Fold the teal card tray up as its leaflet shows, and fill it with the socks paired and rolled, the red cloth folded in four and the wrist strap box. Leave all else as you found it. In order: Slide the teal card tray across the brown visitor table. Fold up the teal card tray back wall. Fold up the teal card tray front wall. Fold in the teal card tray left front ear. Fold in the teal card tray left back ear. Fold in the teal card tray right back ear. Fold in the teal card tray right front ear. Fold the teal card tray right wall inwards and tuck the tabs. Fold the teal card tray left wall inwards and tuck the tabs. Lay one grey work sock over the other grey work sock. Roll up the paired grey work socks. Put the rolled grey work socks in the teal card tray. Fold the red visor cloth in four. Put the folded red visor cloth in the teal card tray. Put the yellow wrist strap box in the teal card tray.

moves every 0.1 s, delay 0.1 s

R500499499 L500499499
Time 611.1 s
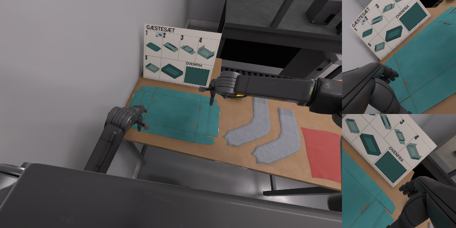C559 R547627355500600500514500599081t513490603i518589604m503590605r489590602l476588586e601557290 L466643330500600500485500401081t513510603i518411604m503410605r489410602l476412586e429622244 E508559

B502496500
B509486500
B517472500
L504500501 B525460500
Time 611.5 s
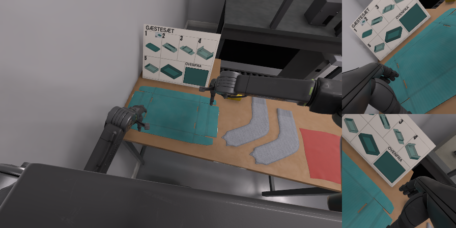C559 R547626356501600500515500599081t513490603i518589604m503590605r489590602l476588586e602557290 L468643331501600500485500401081t513510603i518411604m503410605r489410602l476412586e430622245 E508559

B529453500
B531450500
B530452500
B526459500
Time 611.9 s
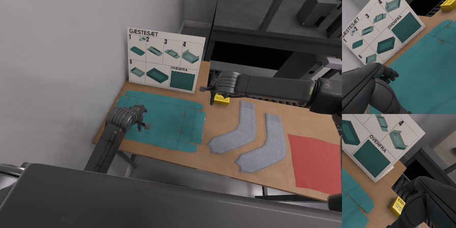C559 R546628355500600500515500599081t513490603i518589604m503590605r489590602l476588586e598557288 L466643330500600499485499401081t513510603i518411604m503410605r489410602l476412586e425622243 E508559

B518471500
B509485500
hold
hold
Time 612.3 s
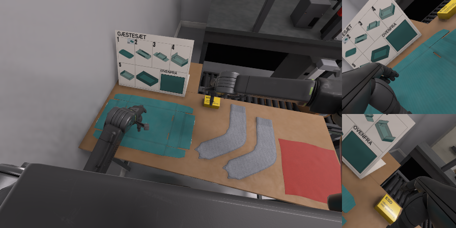C559 R545627354500600500514500599081t513490603i518589604m503590605r489590602l476588586e599557289 L465643330499600500485499401081t513510603i518411604m503410605r489410602l476412586e426622243 E508559

hold
hold
hold
hold
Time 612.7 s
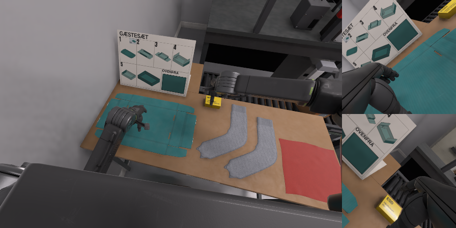C559 R547627355500600500515500599081t513490603i518589604m503590605r489590602l476588586e602557290 L467643330500600500485500401081t513510603i518411604m503410605r489410602l476412586e429622244 E508559

hold
hold
hold
hold
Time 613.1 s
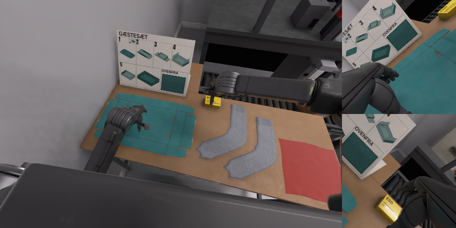C559 R547627355500600500514500599081t513490603i518589604m503590605r489590602l476588586e602557290 L466643330500600500485500401081t513510603i518411604m503410605r489410602l476412586e429622244 E508559

hold
hold
Li499500500m500508500r500503501
Li497500500m500529494r500520500l501510505
Li496500500m501547476r501549484l504536503
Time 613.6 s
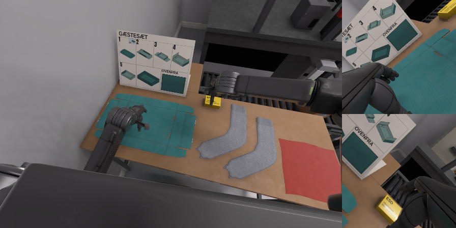C559 R547627355500600500514500599081t513490603i518589604m503590605r489590602l476588586e601557290 L466643330500600500485500401081t513510603i518411604m503412605r489410602l476412586e429622244 E508559

Li496500500m502543464r502551462l506553484
Lm502524467r502534457l505543462
Lr501511471l502520462
Lm500502492
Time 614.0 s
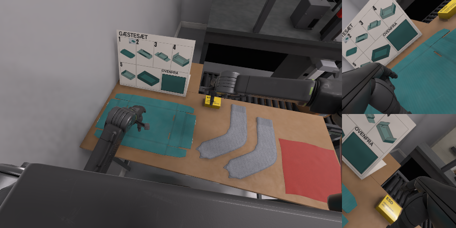C559 R547627355500600500514500599081t513490603i518589604m503590605r489590602l476588586e602557290 L466643330500600500485500401062t513510603i513411604m505460578r491463578l481458582e429622244 E508559

Lm500501495r500500498
R497500498500499500500 L500500500t500497501i500504501r500499496l500500497
R489504496500497500500 L499501505499500500500t500492501i500509498m500500498
R477509493500494500500 L498503511498501500500t500489497i500512492
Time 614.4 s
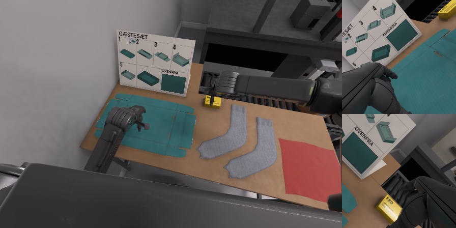C559 R547627355500600500514500599081t513490603i518589604m503590605r489590602l476588586e601557290 L466643330500600500485500401059t513510603i513414605m505464563r491467559l482468551e429622244 E508559

R461517489501491500500 L497505519497501501500t500489493i500510489
R448522486501488500500 L496507525496501501500t500489488i500509488
R440525484501486500500 L496508529496501501500t500489489i500510493
R437527483501485500500 L496508531496502501500t500489492i500504496
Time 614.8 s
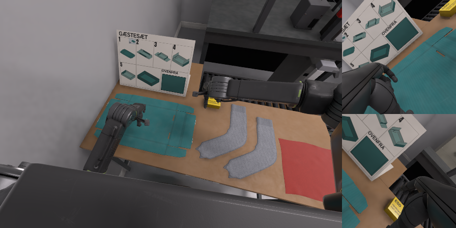C559 R539630353500600500508500600081t513490603i518589604m503590605r489590602l476588586e597560293 L466644334499600498485497401039t513498600i513427597m505464563r491466556l482468550e429622249 E508559

R436527482501484500500 L496508532496502500500t500496497i500502499
R436528481501484501500 L496508532496502501500t500498499i500502500
R436528481500484501500 L496508532496502501500t500499500i500502500
R436527482501484501500 L497508532496501501500t501493498i501506498m500500498r500500498l501499499
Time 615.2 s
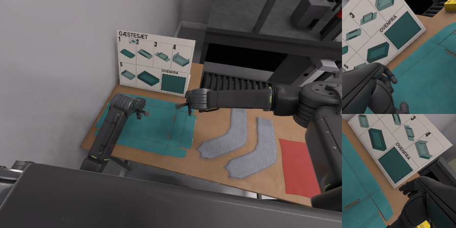C559 R519640348500600501491499600081t513490603i518589604m503590605r489590602l476588586e586567298 L465647344498600492483492402026t513488591i513434592m505464563r491466556l482468550e431621259 E508559

R436527482501484501500 L497508531496501501500t500498500i500501500m500499500r501500500l501500500
R438527482501484500500 L497508531495501501500t500496499i501505499m500500499r500500499
R442528483501486500500 L497508531495502501500t500502501i500498501m500500501r500500501l500500501
R451529486501488500500 L497508532496502501500
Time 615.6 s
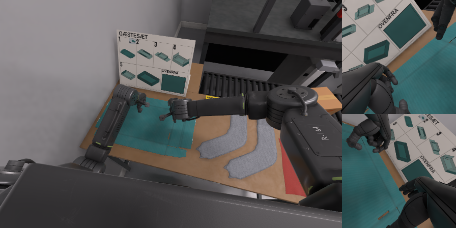C559 R502647343500600501476499597081t513490603i518589604m503590605r489590602l476588586e573574300 L464650353497599488482487403020t513483590i514438591m505463562r492466555l482467549e433619269 E508559

R466529490501492501500 L497508532496502501500t500502500
R481527494 L497508532496502501500t500501500
R493524496 L497508531496502501500
R498521498 L498508531496501501500
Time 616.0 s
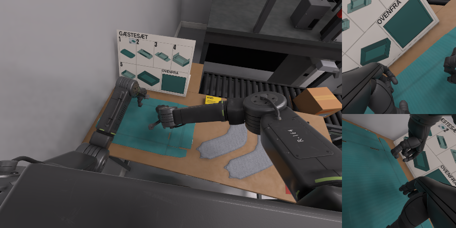C559 R487657340500600502464498593081t513490603i518589604m503590605r489590602l476588586e562580300 L463653364496598482480481404022t513485590i514436591m505464562r492466556l482467550e435615279 E508559

R500516498 L497508531496501501500
R500512498 L497507530496501501500
R501507499500500500500 L497505525
R501504499 L498504518498501500500
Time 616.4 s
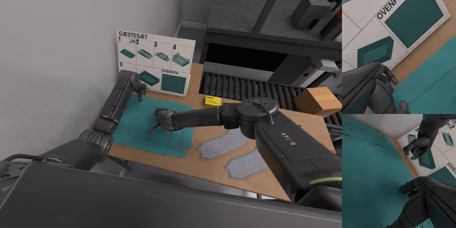C559 R486663339499600502464498593081t513490603i518589604m503590605r489590602l476588586e559584298 L461656373495597477478476405022t513485591i514436591m505464562r492466556l482467550e438610289 E508559

L499502511
hold
hold
L501499500
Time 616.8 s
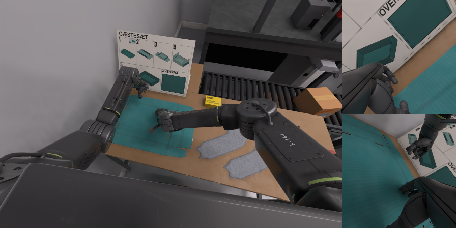C559 R486664339499600502464498593081t513489603i518589604m503590605r489590602l476588586e559584298 L461657378494597475478474406022t513485591i514436591m505464562r492466556l482467550e440606295 E508559

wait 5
L501499498
Rm500500501
hold
hold
L500505499503500500500
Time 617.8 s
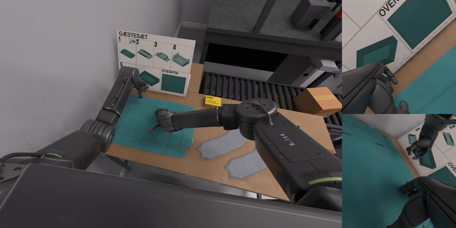C559 R486664339499600502464497593081t513489603i518589604m503590605r489590602l476588586e559584299 L461657378494597475478474406022t513485591i514436591m505464562r492466556l482467550e440606295 E508559

L500512499506500499500
Rt501500500 L499518499509500498500
L499520499510500498500
L499519498509500498500
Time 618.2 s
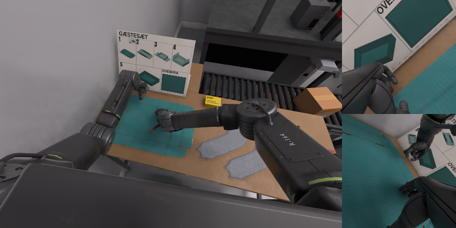C559 R486663339499600503464497593081t513489603i518589604m503590606r489590602l476588586e559584298 L461660379495598481477480405022t513485591i514436591m505464562r492466556l482467550e440608293 E508559

L500516498507500499500
L500512498
Rm501500500 L500508498
Rt500501500 L500505497
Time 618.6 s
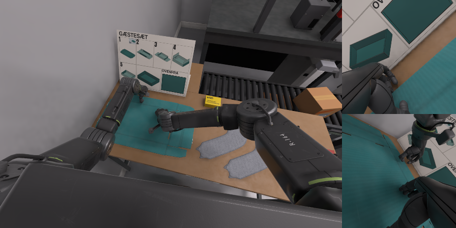C559 R486664339499600503464497593081t513489603i518589604m503590606r489590602l476588586e559584299 L461665378497599487477487404022t513485591i514436591m505464562r492466556l482467550e439610290 E508559

L500503496
L499501495
L499500495
L499499495
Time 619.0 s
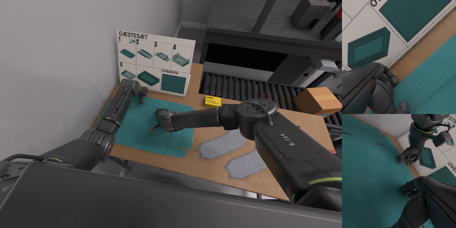C559 R486664339499600503464497593081t513489603i518589604m504590605r489590602l476588586e559584298 L460667378497599488477487404022t513485591i514436591m505464562r492466556l482467550e439611289 E508559

L499499495
hold
hold
Rt500502500 Li500502500
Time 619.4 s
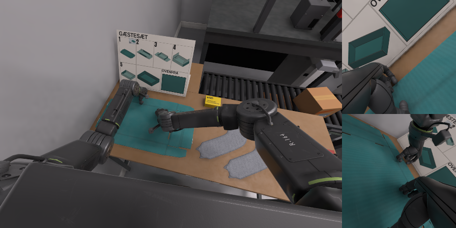C559 R486664339499600503464497593081t513489603i518589604m504590605r489590602l476588586e559584298 L460666377497599488477487404023t513485591i514435592m505464562r492466556l482467550e438611287 E508559

Rm499500500 L500500498
Rt500503500 Li500503500
hold
Rt501503501 Li500504499
Rt501503501
Li500504499
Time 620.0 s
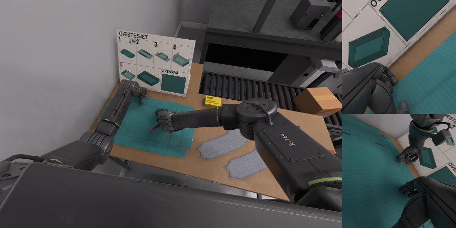C559 R486664339499600502464498593081t513491603i518589604m503590605r489590602l476588586e559584298 L460666376497599488477487404023t514485591i513435592m505464562r492466556l482467550e438612287 E508559

Rt501502500
Rm500499501
hold
L501499498i500504500
L501498498i500504499
L500496498
L500495498i500504499
L500494498i500504499
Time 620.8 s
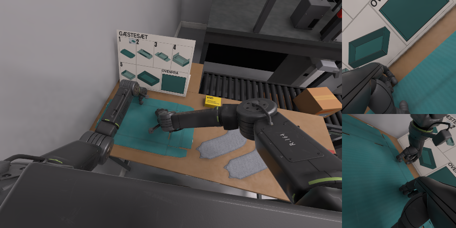C559 R486664339499600502464497593081t513493603i518589604m504590605r489590602l476588586e559584298 L460666376497599488477487404023t513485591i513436592m505464562r492466556l482467550e438612287 E508559

L500494498i500499500
Rt500501500 L500494498
Rm499499500 L500493498i500497501
L500492497
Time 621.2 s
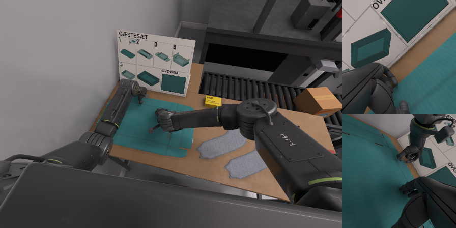C559 R486664339499600502464497593081t513493603i518589604m504590605r489590602l476588586e559584299 L460665376497599488477487404021t513485591i514439591m505464562r492466556l482467550e438612287 E508559

L500491497
L500491496
L499490495
L499490494
